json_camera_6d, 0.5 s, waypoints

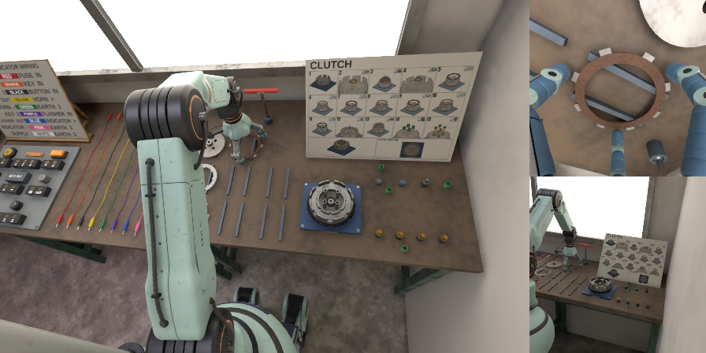R -68 -109 985, 18 46 87, 15 -88 44, 119, tips 0 -67 147, 59 33 147, -59 34 147. Base. Camera 810, -18 -47 -87
{"arm": {"position": [-0.068, -0.109, 0.985], "rotation": [-0.972, -0.056, 0.227, 0.154, -0.884, 0.442], "gripper": 0.119, "thumb": [0.000, -0.067, 0.147], "index": [0.059, 0.033, 0.147], "middle": [-0.059, 0.034, 0.147]}, "base": [0.000, 0.000, 0.000]}

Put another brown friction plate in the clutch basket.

{"arm": {"position": [-0.067, -0.106, 0.990], "rotation": [-0.972, -0.056, 0.226, 0.154, -0.885, 0.440], "gripper": 0.094, "thumb": [0.000, -0.054, 0.147], "index": [0.050, 0.028, 0.147], "middle": [-0.049, 0.028, 0.147]}, "base": [0.000, 0.000, 0.000]}
